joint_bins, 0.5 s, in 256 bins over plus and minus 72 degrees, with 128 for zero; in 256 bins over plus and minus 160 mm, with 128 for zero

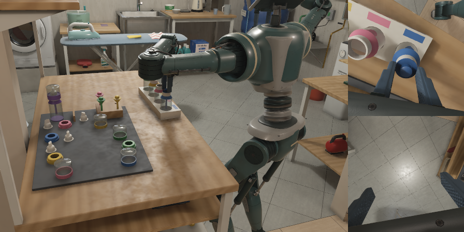R joints -2 113 25 99 -62 107 -161, 346 -436 350, 0 0 -100, 0 100 0, 110. L joints 87 70 -84 128 -89 93 -43, 352 272 136, 1 0 -100, -98 19 -1, 33. Torso joints 417. Base. Camera -602 1170 639, 64 -63 -44, -69 -72 3

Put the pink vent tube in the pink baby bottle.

128 128 128 128 128 128 128 255 132 129 132 120 133 133 119 78 128 128 128 128
